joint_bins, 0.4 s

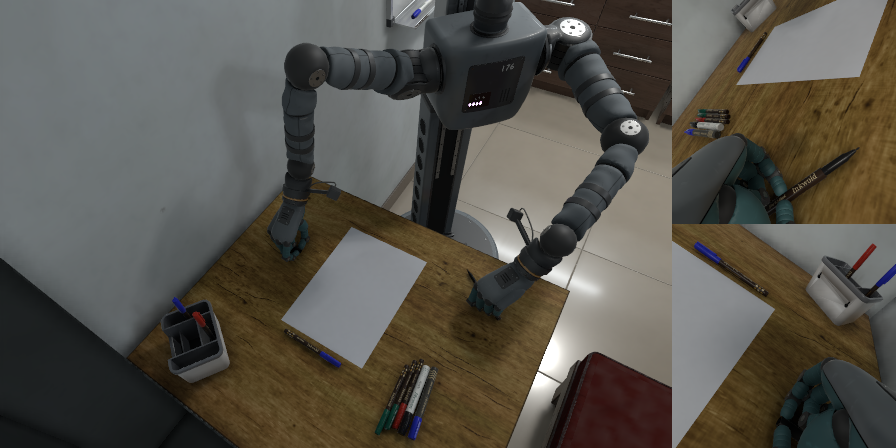R joints -33 130 -57 118 -41 -37 -158, 249 -501 747, 8 8 -99, 70 -71 0, 0, tips 18 34 106, 19 56 107, 6 43 69, -10 40 61, -21 40 55. L joints 80 4 -102 60 -71 41 143, 486 -115 746, 2 0 -100, -15 99 0, 0, tips 18 -36 105, 19 -56 107, 7 -43 69, -10 -40 61, -21 -40 55. Torso joints 624. Camera 885 -458 1656, -61 6 -79, 20 98 -8

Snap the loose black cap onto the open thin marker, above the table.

135 135 122 132 123 131 133 0 128 130 127 128 127 127 128 128 124 128 129 125 127 128 126 133 130 128 133 128 130 132 0 128 128 128 128 128 128 128 128 126 128 128 126 127 128 127 128
